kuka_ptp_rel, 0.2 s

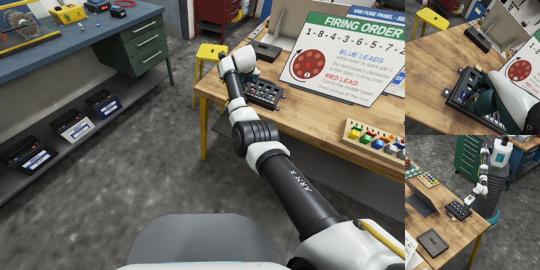R joints 65 -8 38 -30 -69 42, 738 -207 53, 4 -2 -100, 83 -55 4, 5, tips 15 33 124, 16 60 125, 7 45 63, -10 43 56, -22 41 51. Torso joints 301. Base. Camera 103 -3 531, 59 -1 -81, -1 -100 0

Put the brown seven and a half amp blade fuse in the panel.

PTP_REL {A1 -0.10, A2 0.03, A3 -0.29, A4 -0.05, A5 0.34, A6 0.17}
GRIP(0.0)
SET_thumb({thumb_x 0.0, thumb_y 1.0, thumb_z -0.5})
SET_index({index_x 0.0, index_y -1.0, index_z -1.0})
